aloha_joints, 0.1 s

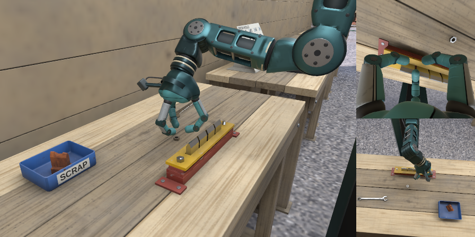R joints 22 -2 101 39 -90 105, 387 -46 86, 0 1 -100, -55 -84 -1, 30, tips 0 -23 136, 20 12 136, -20 12 136. Torso joints 815. Base. Camera 301 563 389, 13 -91 -40, -99 -15 1
[0.377, -0.029, 1.768, 0.687, -1.575, 1.833, 0.20, 0.000, -0.023, 0.136, 0.020, 0.012, 0.136, -0.020, 0.012, 0.136, 0.815, 0.000, 0.000, 0.000]

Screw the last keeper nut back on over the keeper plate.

[0.474, 0.007, 1.691, 0.667, -1.504, 1.857, 0.20, 0.000, -0.023, 0.136, 0.019, 0.012, 0.136, -0.021, 0.012, 0.136, 0.815, 0.000, 0.000, 0.000]
